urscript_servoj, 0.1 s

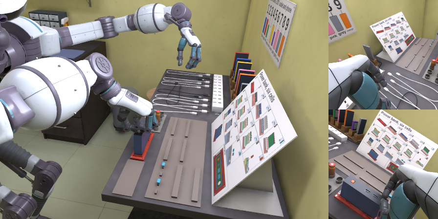R joints 141 47 -98 128 62 -75 83, 670 -60 97, 1 7 -100, 100 9 2, 0, tips 25 44 133, 27 70 136, 9 54 84. L joints 122 71 -71 86 113 -74 -12, 757 444 170, -17 -26 -95, -84 54 0, 30, tips 21 -32 153, 30 -83 155, 6 -83 154. Torso joints 274. Base. Camera 855 -712 578, -14 86 -50, 98 18 4
servoj([2.4529, 0.8133, -1.7147, 2.2359, 1.0742, -1.3034, 1.4524]) # right
rq_move(255) # right
set_thumb([0.025, 0.044, 0.133]) # right
set_index([0.027, 0.070, 0.136]) # right
set_middle([0.009, 0.054, 0.084]) # right
servoj([2.1380, 1.2431, -1.2357, 1.5080, 1.9798, -1.2933, -0.2105]) # left
rq_move(190) # left
set_thumb([0.021, -0.032, 0.153]) # left
set_index([0.030, -0.083, 0.155]) # left
set_middle([0.006, -0.083, 0.154]) # left
set_torso([0.274])
set_base([0.000, 0.000, 0.0000])

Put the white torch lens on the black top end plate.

servoj([2.4687, 0.7825, -1.7255, 2.2393, 1.0668, -1.3747, 1.5708]) # right
set_thumb([0.025, 0.047, 0.132]) # right
set_index([0.027, 0.067, 0.135]) # right
set_middle([0.009, 0.054, 0.085]) # right
servoj([2.1400, 1.2433, -1.2349, 1.5074, 1.9802, -1.2952, -0.2103]) # left
set_thumb([0.022, -0.033, 0.154]) # left
set_middle([0.006, -0.084, 0.155]) # left
set_torso([0.273])
set_base([0.000, 0.000, -0.0002])
